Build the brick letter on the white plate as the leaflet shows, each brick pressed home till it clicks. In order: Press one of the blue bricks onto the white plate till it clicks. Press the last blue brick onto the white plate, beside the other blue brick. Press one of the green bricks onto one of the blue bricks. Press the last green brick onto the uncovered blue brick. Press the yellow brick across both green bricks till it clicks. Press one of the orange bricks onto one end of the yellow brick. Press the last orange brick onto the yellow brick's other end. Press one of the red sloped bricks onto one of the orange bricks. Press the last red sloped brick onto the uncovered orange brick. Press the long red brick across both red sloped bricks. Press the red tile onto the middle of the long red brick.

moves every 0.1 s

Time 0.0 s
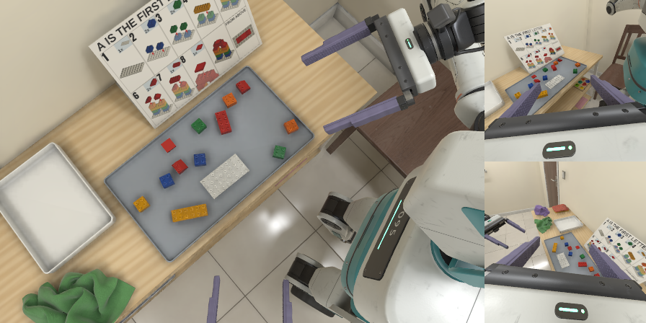C578 R531651310416549476479511597128e609674371 L504699230506541591600498494128e547724144

R500500500500500500460
R496506500500500500460
R490514499500500500460
R483524499501501499500
R476534499501501498460
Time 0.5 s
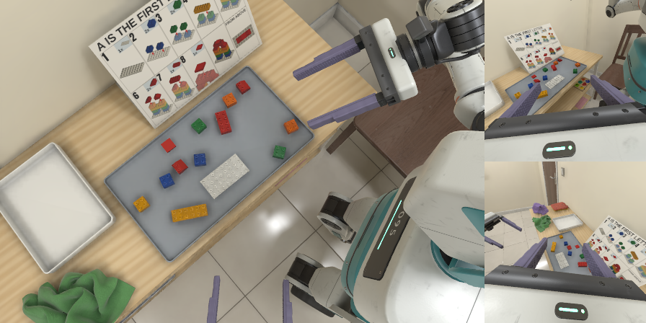C578 R525658310416550478480510597088e608678371 L504699230506541591600498494128e547724144

R472540498501501499460
R470543498502501499460
R470544498502501498500
R470544498502502498500
R469543499502502498500
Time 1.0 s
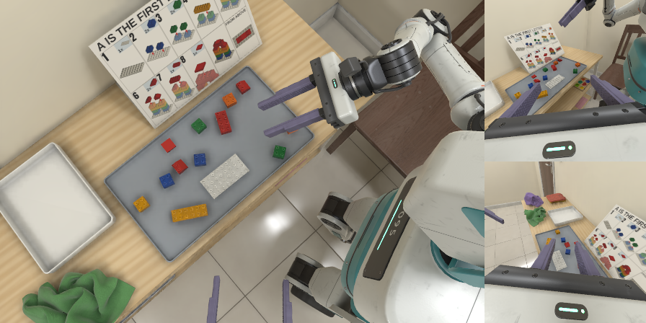C578 R509682309418553481482508598048e605692366 L504699230506541591600498494128e547724144

R469543499502502498500
R469544499502502497500
R470544499502502498500
R469544499502502498500
R469544499503502498500
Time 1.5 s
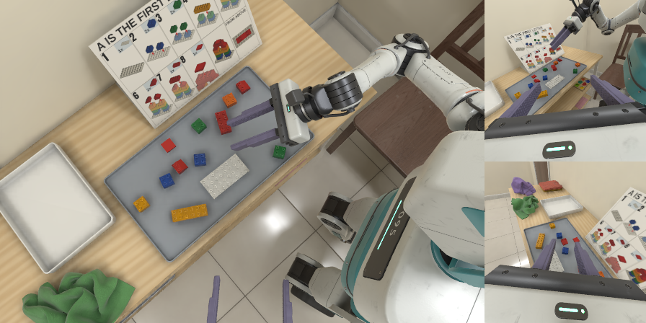C578 R492706308420558485485505599048e599703359 L504699230506541591600498494128e547724144

R469544499503502498500
R470543498502501498500
R470543498501501498500
R470543499502502498500
R472541499502502498500
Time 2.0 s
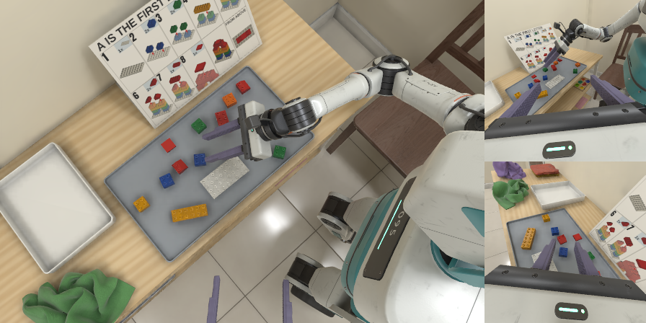C578 R476730307422562490488501599048e591712349 L504699230506541591600498494128e547724144

R476536500
R481530500501501499500
R487526500
R492520500
R497514501
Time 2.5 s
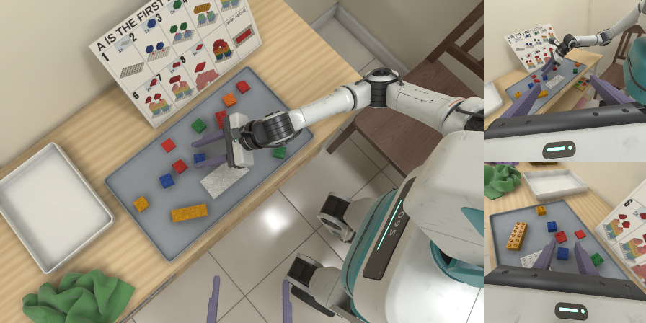C578 R468745307423563491489500599048e587716343 L504699230506541591600498494128e547724144

R499508501
hold
hold
R500501500
R500505500
R501511500
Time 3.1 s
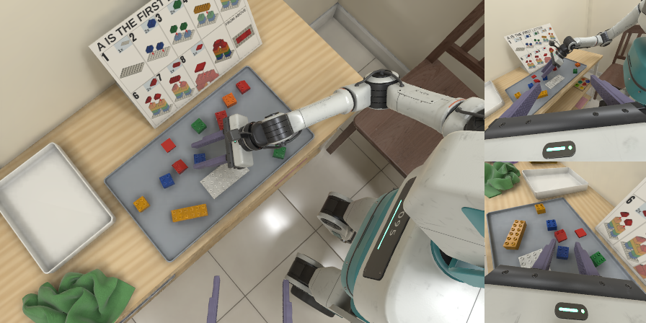C578 R468747307423563491489500599048e588717342 L504699230506541591600498494128e547724144

R501513500
R500512501
R499508501
R500506500
hold
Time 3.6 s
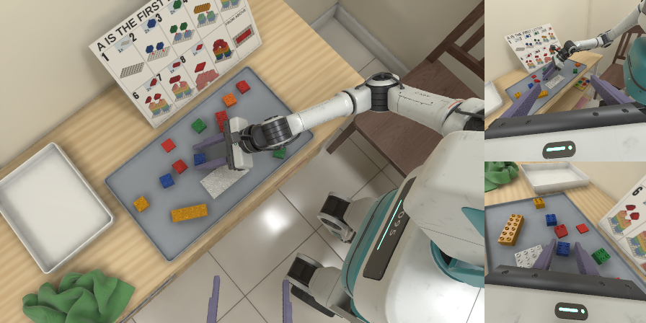C578 R468752307423563491489500599048e589719341 L504699230506541591600498494128e547724144

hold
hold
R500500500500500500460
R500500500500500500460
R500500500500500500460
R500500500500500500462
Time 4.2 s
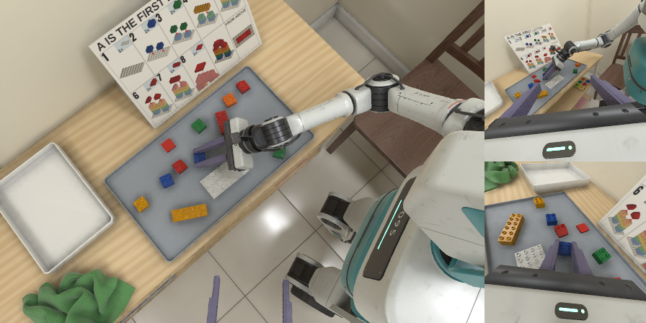C578 R468753307423563491489500599030e589719341 L504699230506541591600498494128e547724144

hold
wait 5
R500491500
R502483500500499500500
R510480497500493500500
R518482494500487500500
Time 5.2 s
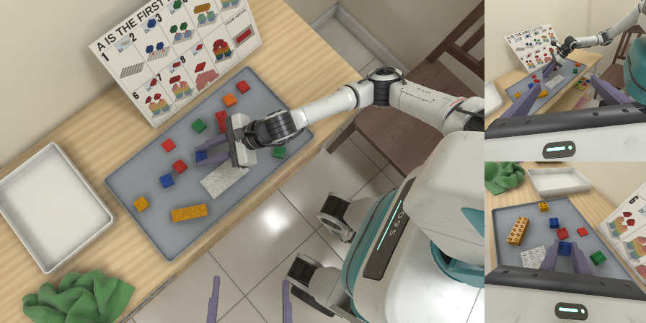C578 R470747306423563488485500599031e590717344 L504699230506541591600498494128e547724144

R523487492500484500500e514481525
R523492492500483500500
R522494492500483499500
R522495492500483499500
R524496492499484500500
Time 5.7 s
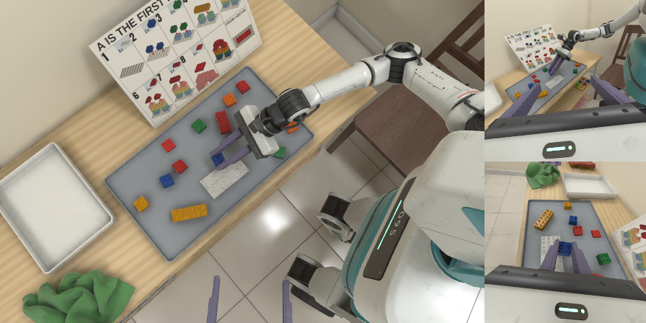C578 R483742302432563464453500588030e597707355 L504699230506541591600498494128e547724144

R524498492499484500500
R521502493500486500500
R516507494500490500500
R509509496500494500500
R503508499
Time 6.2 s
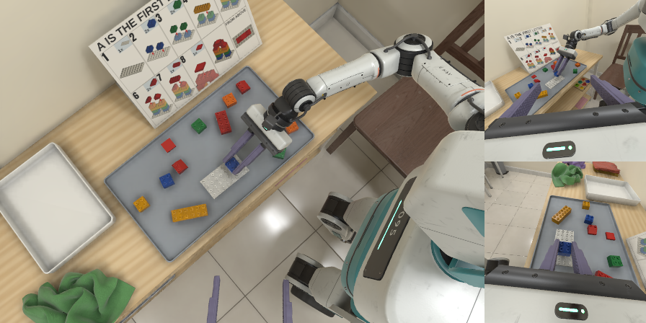C578 R492744299439563451437499578030e603704359 L504699230506541591600498494128e547724144

R501505500500500499500
R500503500
hold
hold
R500500500
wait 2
R500505500
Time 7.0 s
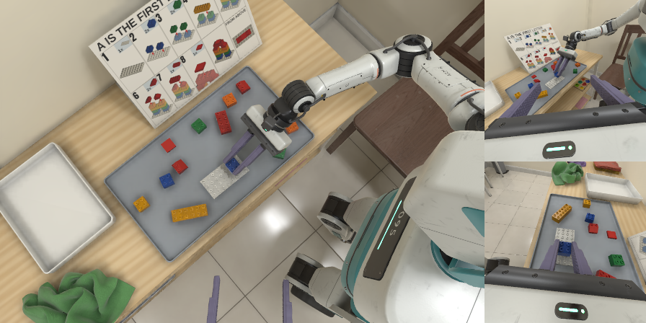C578 R492745299440563451437500578030e603705359 L504699230506541591600498494128e547724144

R500509499
R500510499500500501500
R500508500
R500506500
R500505500
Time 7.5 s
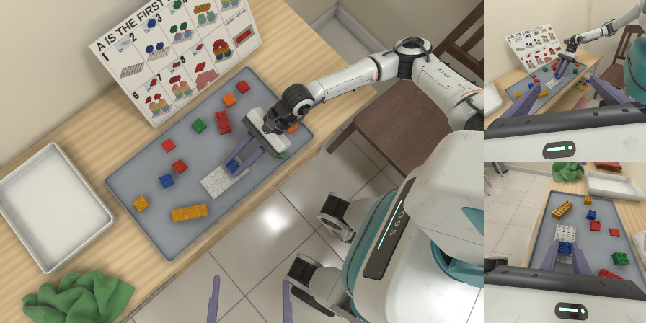C578 R492749299439563451437500578030e603706358 L504699230506541591600498494128e547724144

R500504500
R500504501500500499500
R500505501
R500507501501500499500
R500509500
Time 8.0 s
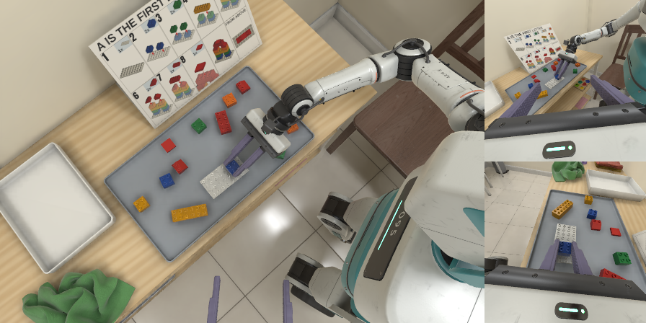C578 R492750299439563451437500578030e603707357 L504699230506541591600498494128e547724144

R501510500501500498500
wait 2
R501504501500500499500
R501501501500500500500
R501500501
R501500500500500500516
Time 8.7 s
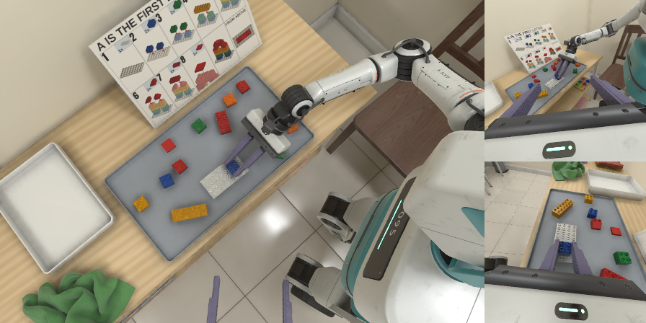C578 R492751299439563451437500578030e603707357 L504699230506541591600498494128e547724144

R500500500
hold
hold
hold
hold
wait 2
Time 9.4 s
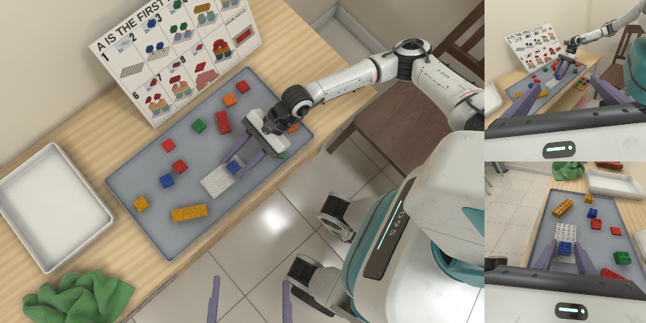C578 R492751299439563451437500578046e604707357 L504699230506541591600498494128e547724144

R499489500
R494480499500501500500
R478481496500503500500
R461487493499505500500
R452492492499506501500
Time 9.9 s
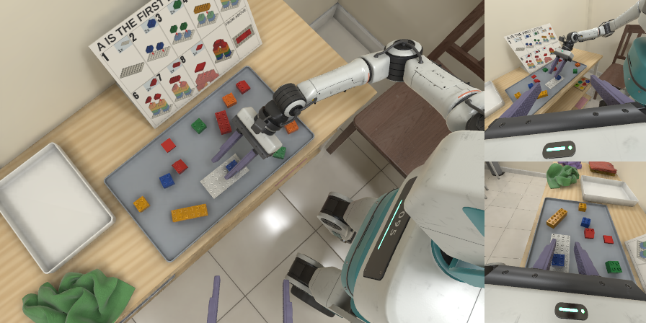C578 R483744297437562453440500580046e595706356 L504699230506541591600498494128e547724144

R449494491500507502500
R448495491500508501500
R449496491500509501500
R454498492500508501500
R460499494500506501500
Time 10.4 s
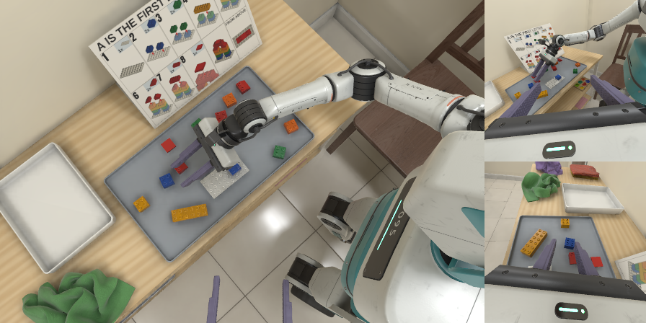C578 R455741292431561462452500588046e573706342 L504699230506541591600498494128e547724144

R469503496500504501500
R477508497500503501500
R487510498500502501500
R496509499
R500506501
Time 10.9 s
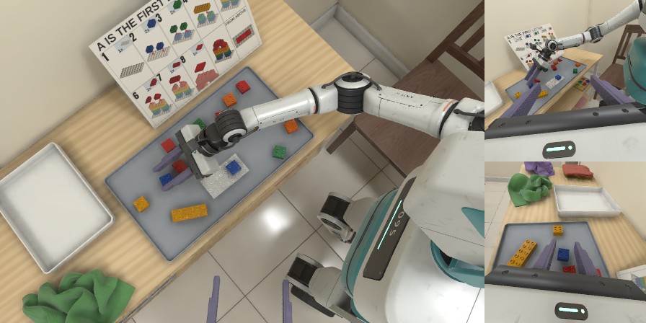C578 R445745290429560465456500590046e566705335 L504699230506541591600498494128e547724144

hold
R500501500
hold
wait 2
R500506500
R500512500
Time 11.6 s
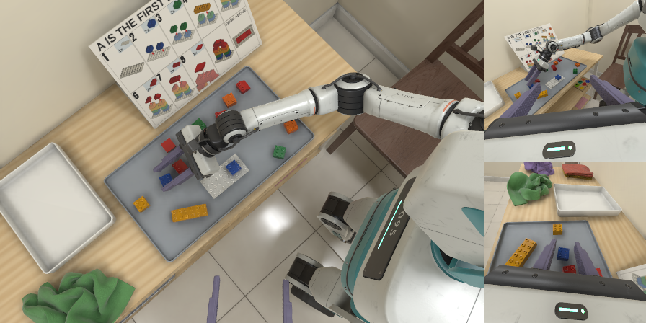C578 R445746290428560465456500590046e566706334 L504699230506541591600498494128e547724144

R500514500
R500512499
R500509499
R500505500
hold
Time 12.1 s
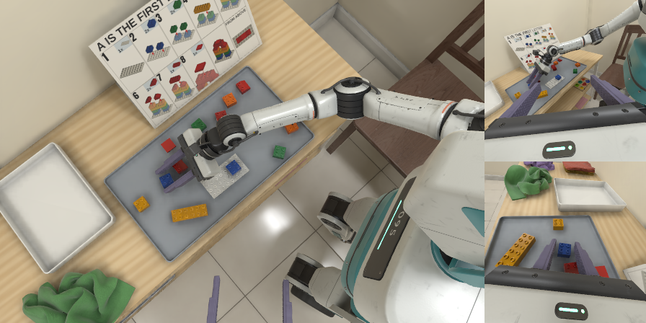C578 R445752290428560465456500590046e566708333 L504699230506541591600498494128e547724144

hold
R500500500500500500460
R500500500500500500460
R500500500500500500460
hold
R500500500500500500469
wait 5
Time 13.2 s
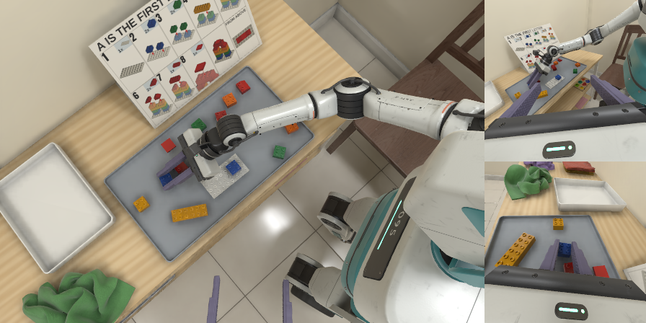C578 R445752290428560465456500590030e566708333 L504699230506541591600498494128e547724144

R501490500
R504481500500499500500
R519478499500496500500
R535482498500494500500
R546487498500491500500
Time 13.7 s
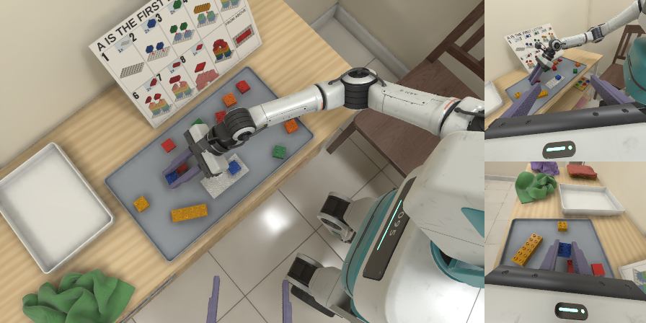C578 R453744290430560462452499588030e572707340 L504699230506541591600498494128e547724144

R549490497499489500500
R546494496499490499500
R541496496500492499500
R533502497500494500500
R524507499500495500500
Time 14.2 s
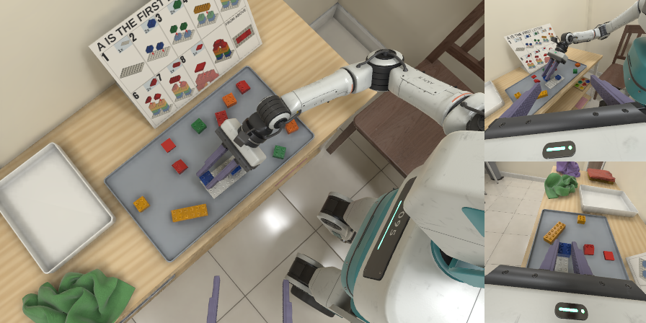C578 R476741289436560452439499579030e587707351 L504699230506541591600498494128e547724144

R513509499
R503508500
R500506499
R500504499
hold
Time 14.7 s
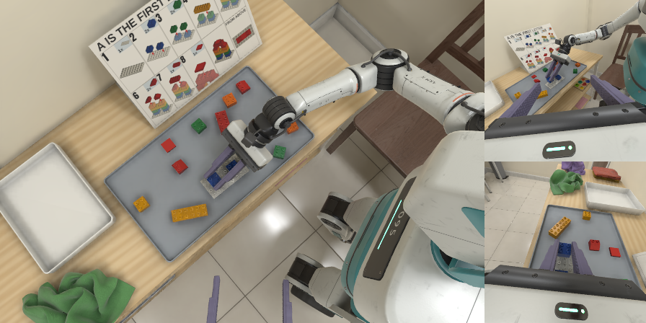C578 R479744288438560450437500578030e590708352 L504699230506541591600498494128e547724144

R500501500
hold
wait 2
R500505500
R500509500
R500510500
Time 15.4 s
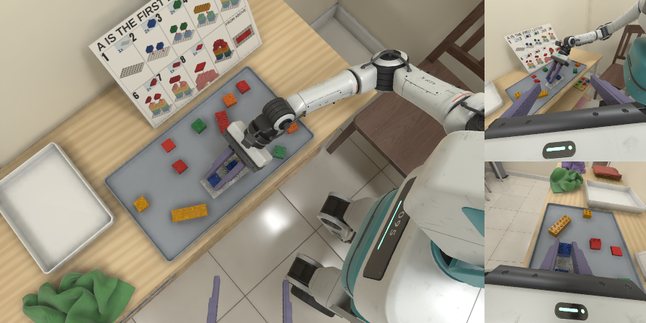C578 R479747288438560450437500578030e590709351 L504699230506541591600498494128e547724144

R500508500
R500506500
R500505500
R500504500
R500504500
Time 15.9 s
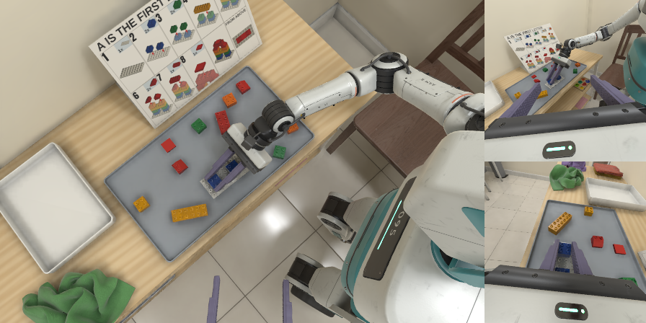C578 R479750288438560450437499578030e591710350 L504699230506541591600498494128e547724144

R500506500500500499500
R500507500
R500509500501500498500
R500510500
hold
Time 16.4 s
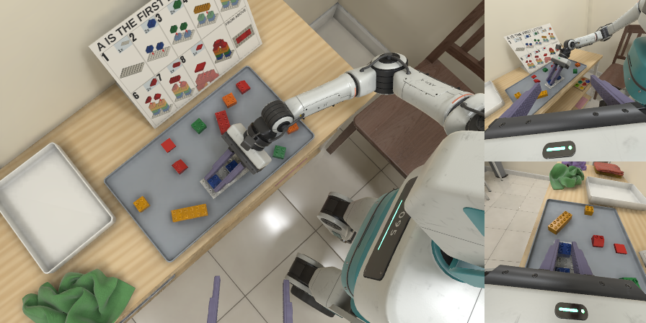C578 R479750288438561450437500578030e590710350 L504699230506541591600498494128e547724144

hold
R501504500500500499500
R501501500500500500500
R501500500
R501500500500500500516
hold
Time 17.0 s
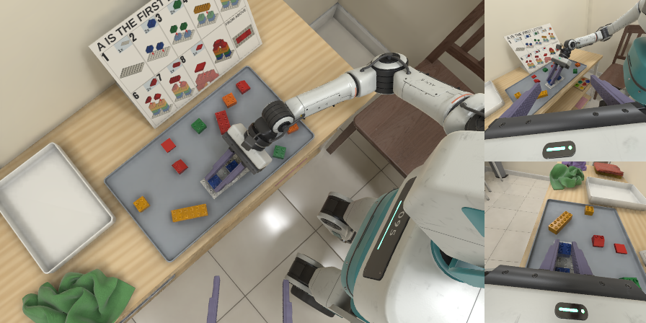C578 R479750288438560450437500578030e591711350 L504699230506541591600498494128e547724144

hold
hold
hold
hold
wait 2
R500490501500499500500
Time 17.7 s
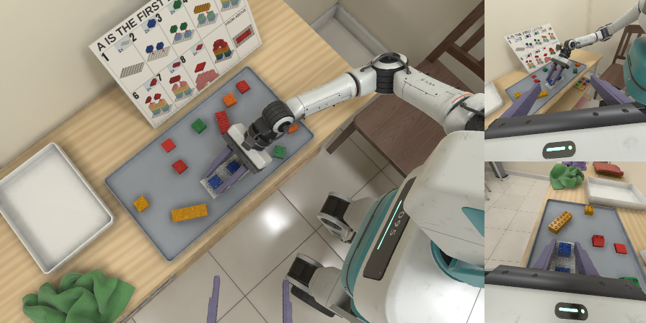C578 R479750288438560450437500578046e591711350 L504699230506541591600498494128e547724144

R503482502500498500500
R517482508501494499500
R531486515502489499497
R539491519502485499500
R541496518502483498500
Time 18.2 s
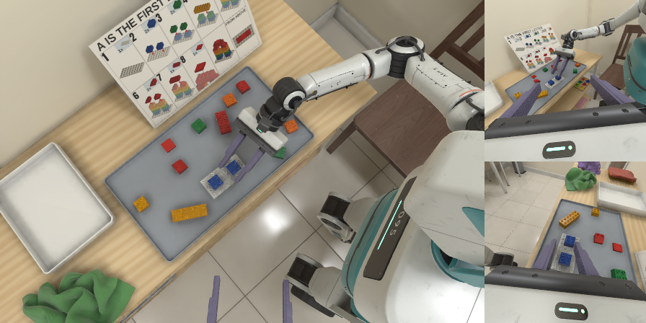C578 R493742295449563442424499565044e598704358 L504699230506541591600498494128e547724144

R540498518503483498500
R538498517503483498500
R539498517502482497500
R539498518502483497500
R536499518502485498500
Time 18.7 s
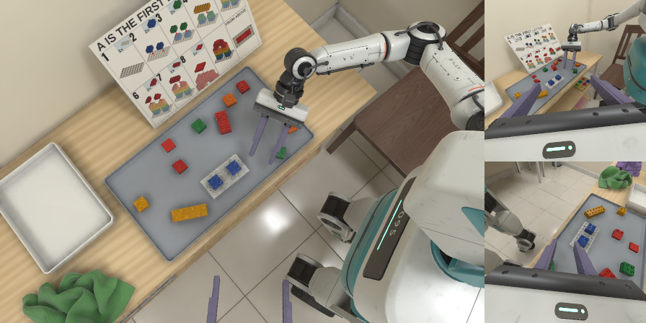C578 R514741305471568432408499539043e607698363 L504699230506541591600498494128e547724144

R533501516502487499500
R526505512502490499500
R519509508501493499500
R510511504
R503510502500499499500
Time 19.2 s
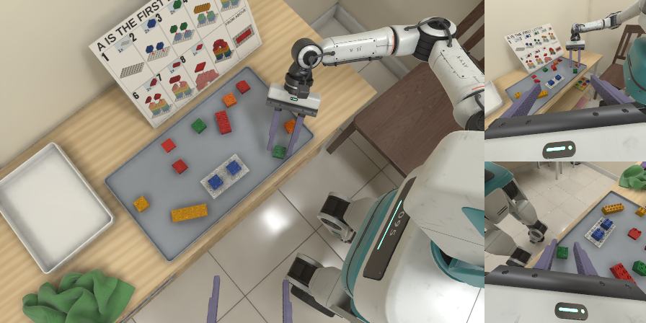C578 R525744310481569430403499526043e613696365 L504699230506541591600498494128e547724144

hold
hold
R500500500
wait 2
R501502501500500500505
R502505501500499500500
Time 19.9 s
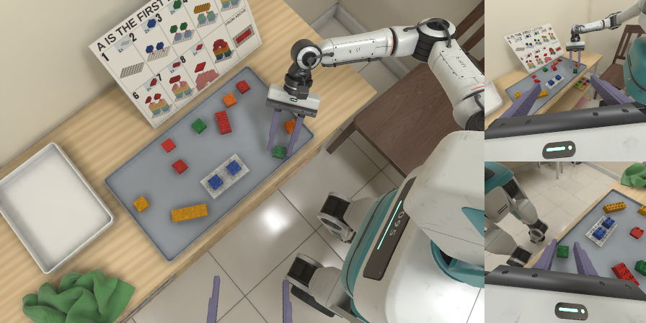C578 R525746310481569430403500526043e612697364 L504699230506541591600498494128e547724144

R502507501
R502509501
R501511500
R501512500
R500509500
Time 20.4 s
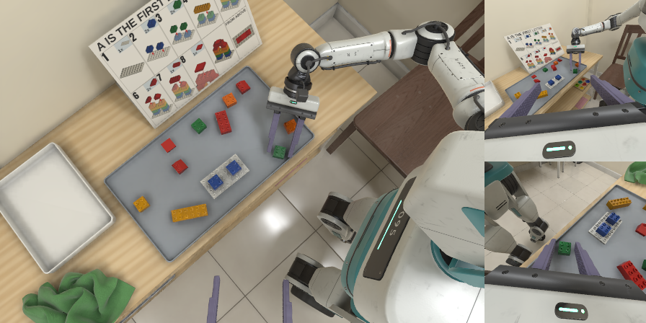C578 R526752310482569430403500525048e613699364 L504699230506541591600498494128e547724144

R500506500
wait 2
R500500500500500500460
R500500500500500500460
R500500500500500500460
hold
